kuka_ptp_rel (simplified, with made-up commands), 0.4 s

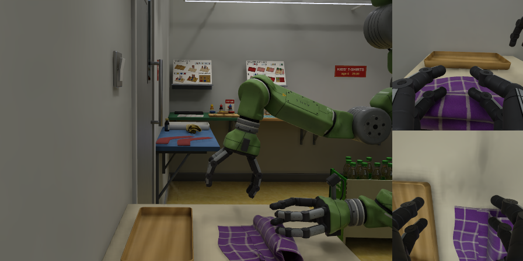R joints -5 -28 67 73 138 121 -38, 494 -164 97, 25 1 -97, -97 -3 -25, 97, tips 18 -57 147, 18 57 147, -18 56 147, -18 -57 147. L joints -70 -35 29 80 65 85 -10, 401 8 71, 100 3 -8, 3 -100 0, 34, tips 18 25 146, 18 -25 146, -18 -25 146, -18 25 146. Torso joints 730. Base. Camera 592 873 372, -1 -99 -12, -100 1 1

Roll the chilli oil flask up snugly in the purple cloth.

R: GRIP(97.6)
L: GRIP(34.5)
L: SET_ring({ring_x 0.0, ring_y 0.9, ring_z 0.9})
